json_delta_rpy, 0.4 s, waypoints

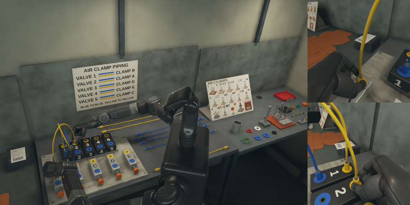R 633 -295 87, 22 56 -80, 98 -14 16, 0, tips 19 38 123, 16 60 126, 6 45 62, -10 43 56, -22 42 51. L 645 -73 68, 16 -53 -83, -99 -10 -12, 0, tips 18 -38 123, 16 -59 126, 7 -45 63, -10 -43 55, -22 -42 51. Base. Camera -1 821 1110, 14 -84 -52, -98 -19 5

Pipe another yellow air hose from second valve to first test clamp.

{"right": {"position": {"x": -0.6, "y": -0.1, "z": -2.3}, "rotation": {"roll": -0.4, "pitch": 1.3, "yaw": 0.2}, "grip": 0.01, "thumb": {"thumb_x": 0.0, "thumb_y": -1.0, "thumb_z": 0.0}, "index": {"index_x": 0.0, "index_y": 1.6, "index_z": 0.2}, "middle": {"middle_x": -0.1, "middle_y": 0.0, "middle_z": 0.6}, "ring": {"ring_x": -0.1, "ring_y": 0.3, "ring_z": -0.1}, "little": {"little_x": 0.4, "little_y": 0.0, "little_z": -0.1}}, "left": {"position": {"x": 0.2, "y": -0.4, "z": -2.5}, "rotation": {"roll": 0.8, "pitch": 1.1, "yaw": 0.2}, "grip": 0.01, "thumb": {"thumb_x": 0.0, "thumb_y": 1.9, "thumb_z": 0.1}, "index": {"index_x": 0.0, "index_y": -1.5, "index_z": 0.2}, "middle": {"middle_x": 0.0, "middle_y": 0.0, "middle_z": 0.1}, "ring": {"ring_x": -0.2, "ring_y": -0.3, "ring_z": -0.2}, "little": {"little_x": 0.6, "little_y": 0.6, "little_z": 0.8}}, "base": {"forward": 0.0, "left": -0.1, "turn_left": 0.0}}
